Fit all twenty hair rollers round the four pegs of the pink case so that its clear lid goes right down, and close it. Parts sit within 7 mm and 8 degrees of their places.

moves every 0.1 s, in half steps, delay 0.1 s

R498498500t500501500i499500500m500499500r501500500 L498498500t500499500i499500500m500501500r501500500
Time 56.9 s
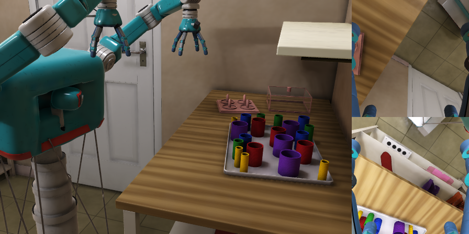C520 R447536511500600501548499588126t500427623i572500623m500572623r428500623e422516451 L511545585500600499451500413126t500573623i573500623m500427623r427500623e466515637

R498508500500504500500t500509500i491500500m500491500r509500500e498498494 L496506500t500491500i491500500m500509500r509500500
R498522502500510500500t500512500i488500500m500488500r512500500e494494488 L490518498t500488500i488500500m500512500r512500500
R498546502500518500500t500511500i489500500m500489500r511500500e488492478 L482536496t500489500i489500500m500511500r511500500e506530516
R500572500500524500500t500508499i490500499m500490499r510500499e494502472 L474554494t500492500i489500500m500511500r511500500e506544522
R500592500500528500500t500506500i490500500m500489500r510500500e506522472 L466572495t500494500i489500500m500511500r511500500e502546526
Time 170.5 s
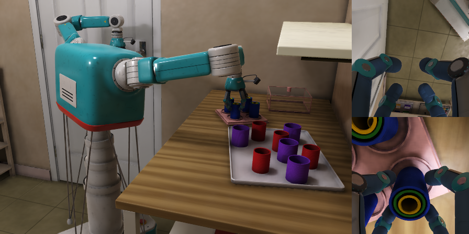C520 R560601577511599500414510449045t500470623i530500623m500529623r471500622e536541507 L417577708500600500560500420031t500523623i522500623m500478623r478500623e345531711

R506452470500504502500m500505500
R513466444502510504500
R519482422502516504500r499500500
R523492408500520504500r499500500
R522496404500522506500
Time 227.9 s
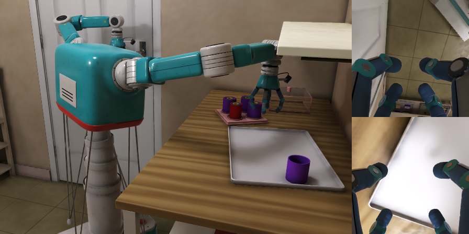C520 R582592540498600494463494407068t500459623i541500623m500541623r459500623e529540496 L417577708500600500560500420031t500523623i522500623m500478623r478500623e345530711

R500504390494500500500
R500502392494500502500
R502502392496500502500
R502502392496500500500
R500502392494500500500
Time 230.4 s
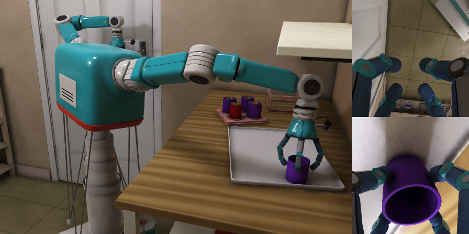C520 R585605456495598481464481409057t500465623i535500623m500535623r465500623e518541482 L417577708500600500560500420031t500523623i522500623m500478623r478500623e345531711

R500464500t500507499i491500498m500491498r509500498
R498448498t500509497i487500496m500487496r514500496
R498444502t500508498i488500497m500488497r512500497
R494456520t500506499i491500498m500491498r509500498
R491474540t500504499i494500499m500494499r507500498
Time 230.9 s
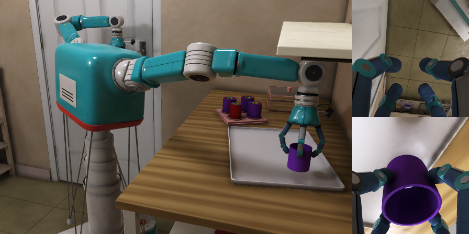C520 R585595456495598481463481409053t500466622i533500623m500533622r467500623e517539481 L417577708500600500560500420031t500523623i522500623m500478623r478500623e345530711

R487488568i495500499m500495499r506500499
R481496590500502502500t500503499i496500499m500496499r504500499
R480498606m500497499
R480498610500502500500i496500499
R478498610t500504500i494500499m500494499r507500499
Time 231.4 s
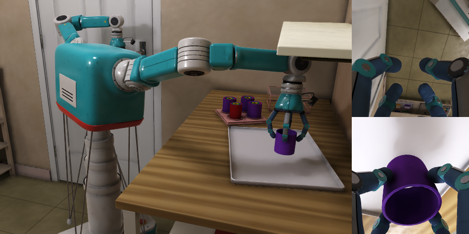C520 R581593479495598481463480409055t500466623i534500623m500534622r466500623e512535479 L417577708500600500560500420031t500523623i522500623m500478623r478500623e345530711

R478496610502502500500t500506499i492500498m500491498r509500498
R480496612502502500500i491500498
R480498610t500505499i493500498m500493499r507500498
R480498610500502500500t500503499i496500499m500496500r505500499
R480498610t500502499i497500499m500497500r503500499
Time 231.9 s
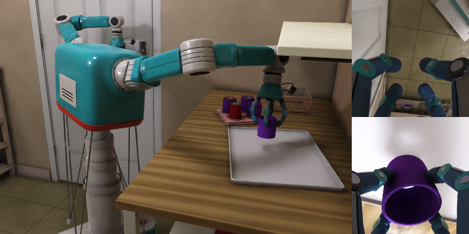C520 R575592509495598481462481410054t500466623i533500623m500534623r467500623e514535481 L417577708500600500560500420031t500523623i522500623m500478623r478500623e345530711

R480496608502502502500t500501500i498500500m500498500r502500500e539506533
R480490606502502502500
R474466598500502500500t500504499i495500499m500495499r506500499
R471448582500502500500i494500499m500494499
R475452580502502500500i495500499m500495499r505500499
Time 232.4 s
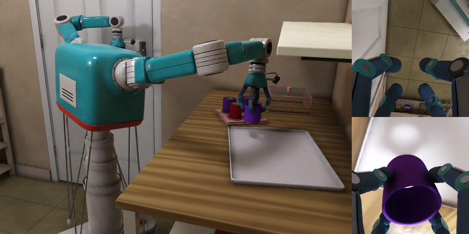C520 R569590535495598481460481410055t500465623i534500623m500534623r466500623e524537489 L417577708500600500560500420031t500523623i522500623m500478623r478500623e345531711

R481470592502502500500t500502499i497500499m500497499r504500499
R486486604m500498499r503500499
R486494608500502500500t500501500i498500500
R486500602t500504499i494500499m500494499r506500498
R487504592500502500500t500508498i489500497m500489497r511500497e531500572
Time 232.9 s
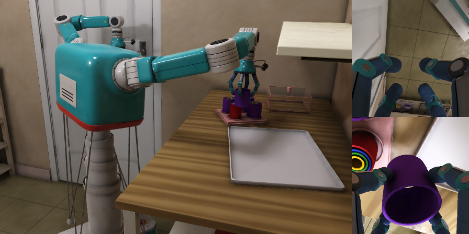C520 R563583564494598482458482411055t500465623i534500623m500534623r466500623e534538505 L417577708500600500560500420031t500523623i522500623m500478623r478500623e345531711

R493504568i488500497m500489497r511500497
R495502544i490500498m500490498
R496502520t500506499i491500498m500492498r509500498
Rt500505499i493500498m500493499r508500498
Rm500494499r507500498
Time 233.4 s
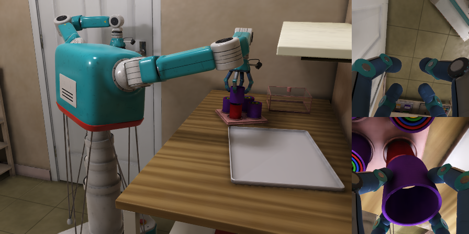C520 R561584577494598482458481411054t500466623i533500623m500533622r467500623e540538518 L417577708500600500560500420031t500523623i522500623m500478623r478500623e345531711

Rt500504499i494500499m500495499r506500499
Rt500503499i495500499m500495499r505500499
R496500500504500496500
R494504502506500496500
R496506502t500505499i493500499m500494499r507500499
R500508500t500506499i492500498m500492498r509500498
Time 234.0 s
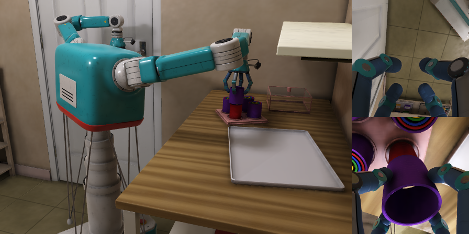C520 R560585578496599485457485411054t500466622i534500623m500534623r467500623e539538517 L417577708500600500560500420031t500523623i522500623m500478623r478500623e345531711

R500516500500500498500i491500498
R498528500i492500498r508500498
R500548498t500504499i494500499m500494499r506500499
R500564500t500503499i495500499m500496499r505500499
R500558500i496500499m500497499r504500499
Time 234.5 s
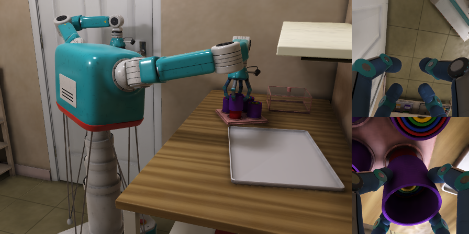C520 R561594578496599485457485411054t500466623i533500623m500534623r467500623e540541516 L417577708500600500560500420031t500523623i522500623m500478623r478500623e345531711

R500540500t500502499i497500499r503500499
R500518500t500503499i496500499m500496499r504500499
Rt500505499i493500498m500493499r507500498
Rt500507499i490500498m500488498r512500497
Ri489500497m500487497r513500496
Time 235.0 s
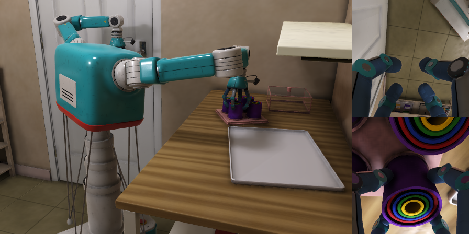C520 R561602578496599485457485411054t500467622i533500622m500534622r466500623e541545516 L417577708500600500560500420031t500523623i522500623m500478623r478500623e345531711

Rt500505499i492500498m500490498r509500498
Rt500502499i497500499m500497499r503500499
R498494498t500499500i501500500m500501500r499500500
R498492498t500498500i502500500m500503500r497500500
R500490500t500497500i503500500m500504500r496500500
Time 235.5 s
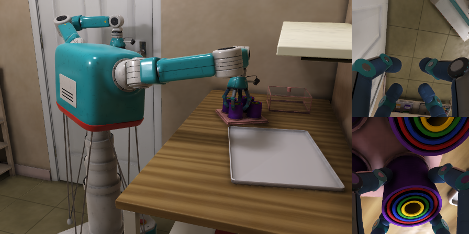C520 R561602578496599485457485411056t500466623i534500623m500535623r465500623e541545516 L417577708500600500560500420031t500523623i522500623m500478623r478500623e345531711

R500482500t500496500i504500500m500505500r495500500
R498474500t500495500i505500500r495500500
R498460498i505500500
R500446498502500500500
R500438498508500498500t500498501m500501501
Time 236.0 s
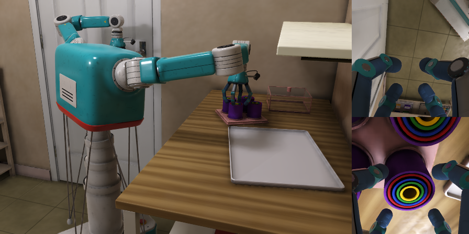C520 R561595578496599485457485411066t500460623i540500623m500540623r460500623e540543516 L417577708500600500560500420031t500523623i522500623m500478623r478500623e345531711

R498440498516500496500r499500501
R496454498520500494500
R498468496518500496500
R498484498512500498500
R498494500
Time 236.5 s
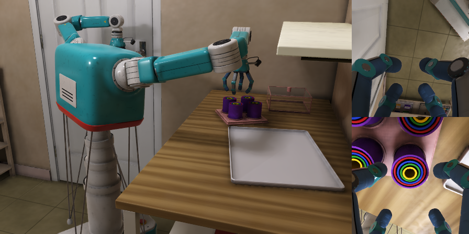C520 R561583578500600499457499410069t500458623i541500623m500541623r459500623e537539510 L417577708500600500560500420031t500523623i522500623m500478623r478500623e345531711

hold
hold
B502500504
B507500516
B514500534
B521502550
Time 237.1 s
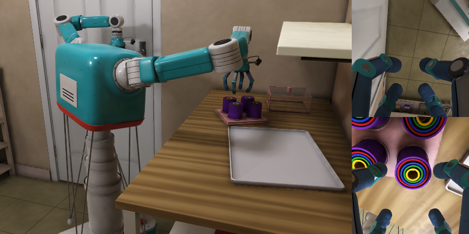C520 R561583579500600500457500410069t500458623i541500623m500541623r459500623e539538512 L417577708500600500561500421031t500523623i522500623m500478623r478500623e344531711

R502500506 L498500502 B526503562
B530504566
B531505560
B529507551
B524509538
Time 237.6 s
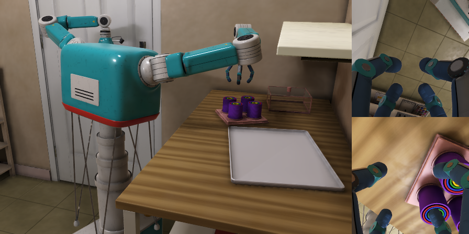C520 R570583625500600500481500402069t500458623i541500623m500541623r459500623e565539553 L398577713500600500579500438031t500523623i522500623m500478623r478500623e327531698

B518510520
R500496496 L500496500 B511512502
R500496492 L502496498
R498494492
hold
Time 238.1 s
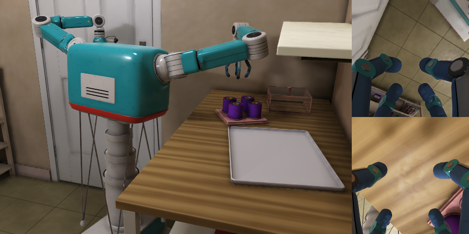C520 R573583648500600500492500400069t500458624i541500623m500541623r459500623e575539575 L392577717500600500585500447031t500523623i522500623m500478623r478500623e323531694

hold
hold
hold
hold
hold
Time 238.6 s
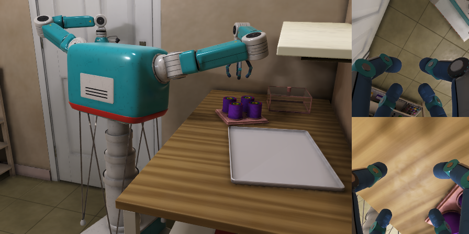C520 R573583646500600500491500400069t500458624i541500623m500541623r459500623e574539573 L393577717500600500584500446031t500523623i522500623m500478623r478500623e324531696

hold
R512502496500494500500t500505500i495500501m500495500r505500500 B500500500
R530506490498486498500
R554514487496480498500t500506500m500495500r505500500
R570516477496476496500t500506500i495500500m500494500r506500500
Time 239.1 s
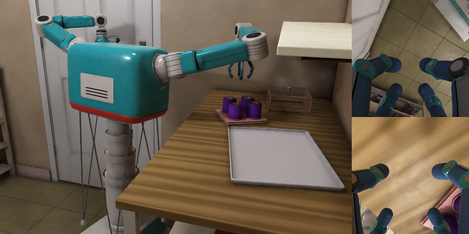C520 R577584646500600500496500400063t500462624i538500623m500538624r461500624e575539573 L394577718500600500584500446031t500523623i522500623m500478623r478500623e324531696

R584520473498472496500i495500500r506500500
R596524474498472496500t500505499i493500499m500493499r507500499
R602520474496472496500t500501500i497500500m500498500r502500500
R602510472496472496500i499500500 L498498498
R602502472496472496500m500501500
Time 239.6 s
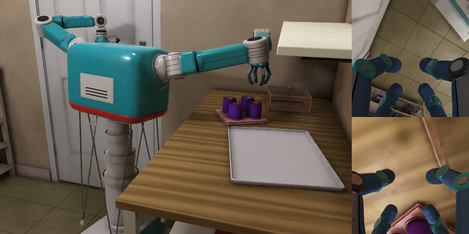C520 R597590640503600497517496402049t500469623i531500623m500531623r469500623e575543572 L393577718500600500584500446031t500523623i522500623m500478623r478500623e324531696

R602498472496472494500
R594498474498472494500
R582498477498474496500
R560496483498478496500
R540496489498482496500
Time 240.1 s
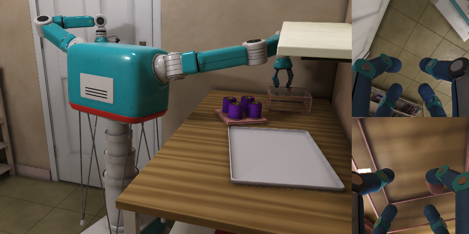C520 R626591632508600495543492410050t500468624i531500623m500532623r468500623e576545579 L393577717500600500584500446031t500523623i522500623m500478623r478500623e324531696

R520496494
hold
hold
hold
R498502496t500506500i495500500m500495500r506500500
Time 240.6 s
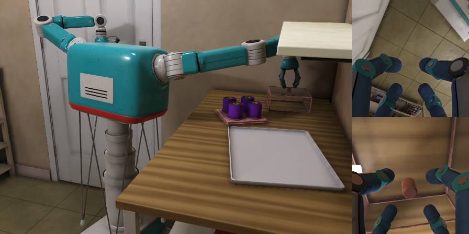C520 R632591631510599494550490414050t500468624i531500623m500532623r468500623e576546582 L393577717500600500584500446031t500523623i522500623m500478623r478500623e324531696

R498506494
R500504496t500506500i495500500m500495500r506500500
R500500498t500505500i495500500m500495500r506500500
R498498500500498500500t500502499i498500499m500498499r503500499
Rt500506498i492500498m500492498r508500497
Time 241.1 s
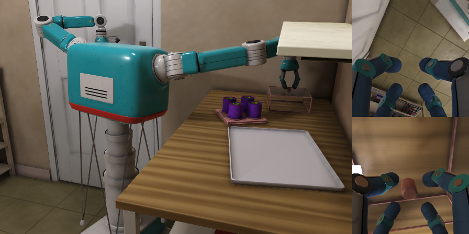C520 R632592631510599494550490414038t500475624i526500623m500526623r475500624e576546581 L393577717500600500584500446031t500523623i522500623m500478623r478500623e324531696

R500498498500500500500t500506500i494500500m500493500r505500500
R500504496t500510501i490500501m500490501r510500501
R498510498t500500501i499500500m500499500r501500500
R498510498t500505498i492500497m500492497r509500497
R500508498t500502500i497500500m500497500r502500500
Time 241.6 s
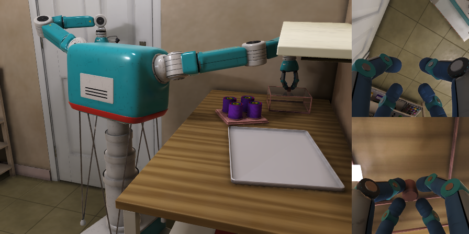C520 R632593630510599494551490414021t500483624i518500623m500518623r483500624e576547581 L393577717500600500584500446031t500523623i522500623m500478623r478500623e324531695

R500504498t500506498i493500498m500494498r507500498
Rt500509496i489500495m500490495r511500495
Rt500511494i485500491m500486492r515500491
R500494500i485500492m500487493r514500492
R496482500t500506497i491500496m500492497r509500496
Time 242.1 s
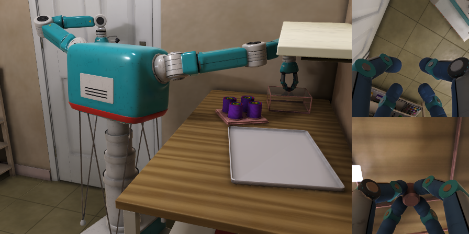C520 R631595630510599494551490414013t500486622i514500622m500513621r487500622e576547581 L393577717500600500584500446031t500523623i522500623m500478623r478500623e324531695

R488472504t500507497i490500495m500492496r509500495
R464474513t500508496i488500494m500490495r511500494
R440482523t500509495i486500493m500489494r513500493e498484476
R420488531t500510495i486500492m500488494r514500492e498484476
R413490535e498488482
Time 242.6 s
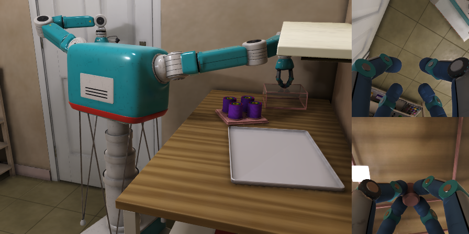C520 R625591633510599494551490414013t500486622i514500622m500513621r487500622e576545578 L393577717500600500584500446031t500523623i522500623m500478623r478500623e324531695

R426484529e498490492
R446470521
R466442511500498500500
R478418500500494502500
R476412486500490502500
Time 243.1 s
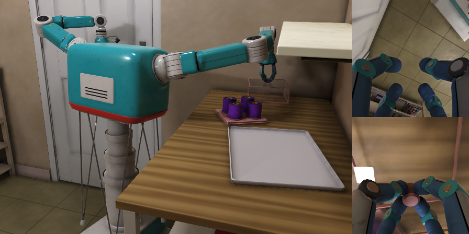C520 R608585640511599494551490415013t500487622i514500622m500513622r487500622e575541576 L393577717500600500584500446031t500523623i522500623m500478623r478500623e324531695

R470424472500486502500
R459452455500484500500
R451478439500486500500
R443492423500488502500
R435494413500486504500
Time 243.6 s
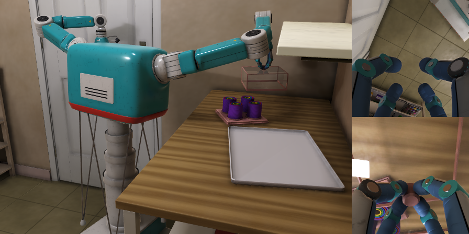C520 R600570633511599496560490421013t500487622i514500622m500513622r487500622e573536566 L393577717500600500584500446031t500523623i522500623m500478623r478500623e324531695

R430496407500486502500
R431496409500486502500
R433498409500486502500
R433498411502486502500
R435500417502486502500e435498413
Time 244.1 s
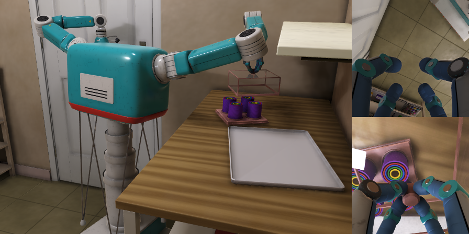C520 R581569607510599497571491430013t500487622i514500622m500513621r487500622e562533538 L393577717500600500584500446031t500523623i522500623m500478623r478500623e324531695

R441504427500486504500
R457506445500490504500 L500498500
R473504464500492502500
R486500484
hold
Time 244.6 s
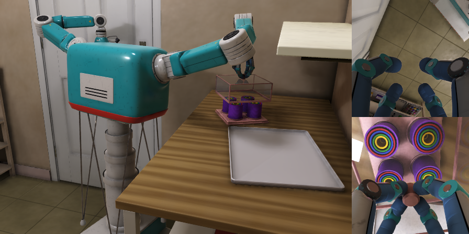C520 R568571589508600499578493438013t500487622i514500622m500513621r487500622e547533520 L393577717500600500584500446031t500523623i522500623m500478623r478500623e324530696

Rm500489495
hold
R502498498
R508504498500504500500
R512514500500506500500
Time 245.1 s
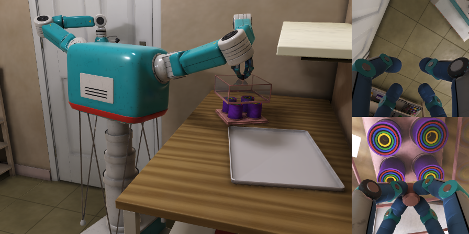C520 R568571589508600499579493439013t500487622i514500622m500513622r487500622e547533520 L393577717500600500584500446031t500523623i522500623m500478623r478500623e324531695

R508530502
R502544500
R500556498
R500558500
R500544500
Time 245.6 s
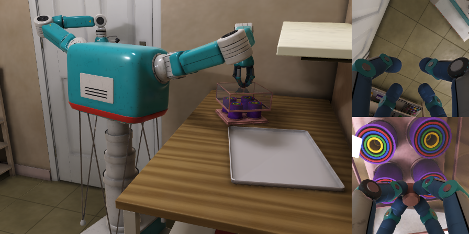C520 R570582589508600499577493437013t500487622i514500622m500513622r487500622e546533519 L393577717500600500584500446031t500523623i522500623m500478623r478500623e324531695

R500528500
R498518500
R498514500
R500510500
R500508500
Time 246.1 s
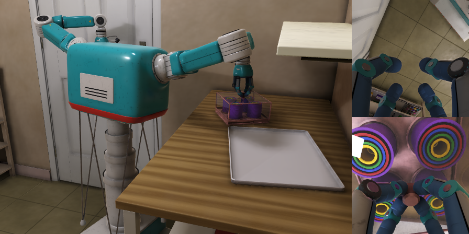C520 R570591589508600499577493437013t500487622i514500622m500513622r487500622e546532520 L393577717500600500584500446031t500523623i522500623m500478623r478500623e324531695

R500508500
R500508498
Ri486501493m499490495r515501492
hold
hold
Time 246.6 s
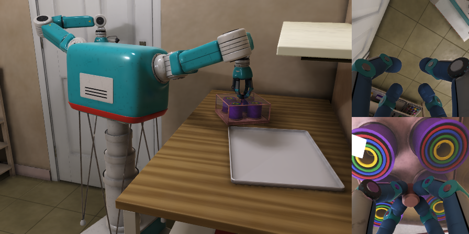C520 R569593589508600499577493437013t500487622i513500621m500513622r487500622e546532520 L393577717500600500584500446031t500523623i522500623m500478623r478500623e324530695

R502500500t500505498i493501497m500495498r508501497
R500496498t500501500i499500500m500499500r501500500
R500494498t500499500i501500500m500501500r499500500
R500492498t500497500i502500500m500503500r498500500
R500482500t500496499i503500499m500504499r497500499
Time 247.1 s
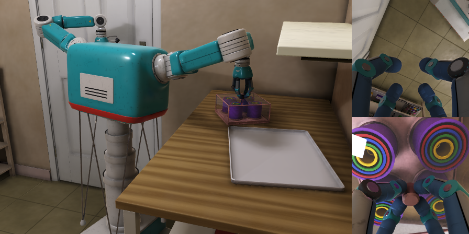C520 R569592589508600499577493437015t500485623i515500622m500514622r486500623e545532519 L393577717500600500584500446031t500523623i522500623m500478623r478500623e324531695

R498468500t500491500i509500500m500508500r491500500
R498450504t500486500i515500501m500515501r485500501e506508502
R496436512r486500501
R494440530t500492500i509500501m500510501
R491456548r495500500
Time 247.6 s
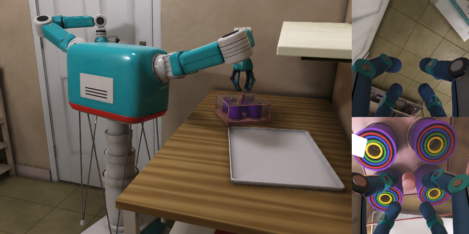C520 R569582590508600499577493437041t500472623i527500623m500527623r473500623e547533520 L393577717500600500584500446031t500523623i522500623m500478623r478500623e324531695

R485476570
R483490586
R483496586i501500500
R483498578
R487498556
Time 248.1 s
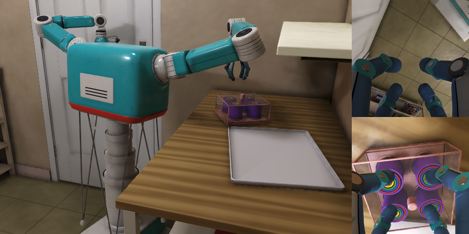C520 R565576609508600499577493437049t500468623i531500623m500531623r469500623e561533537 L393577717500600500584500446031t500523623i522500623m500478623r478500623e324531695

R493496536
R496496518
R498498504500500500500
hold
hold
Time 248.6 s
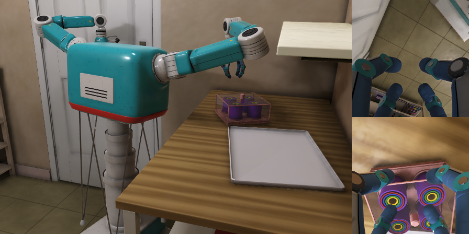C520 R563576618508600499577493437049t500468623i532500623m500531623r469500623e567533547 L393577717500600500584500446031t500523623i522500623m500478623r478500623e324531695

hold
hold
hold
hold
hold
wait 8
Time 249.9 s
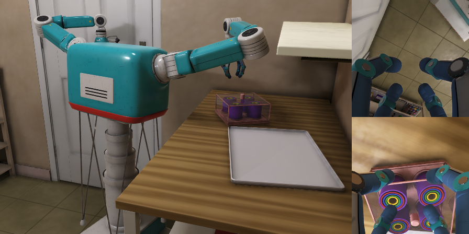C520 R563576618508600499577493437049t500468623i532500623m500531623r469500623e567533547 L393577717500600500584500446031t500523623i522500623m500478623r478500623e324531695

hold
hold
hold
hold
hold
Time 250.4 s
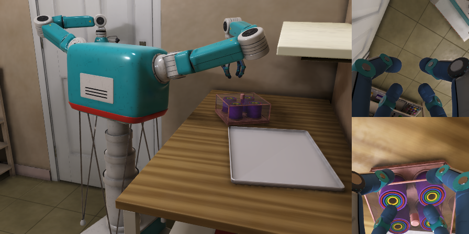C520 R563576618508600499577493437049t500468623i532500623m500531623r469500623e567533547 L393577717500600500584500446031t500523623i522500623m500478623r478500623e324531695

done
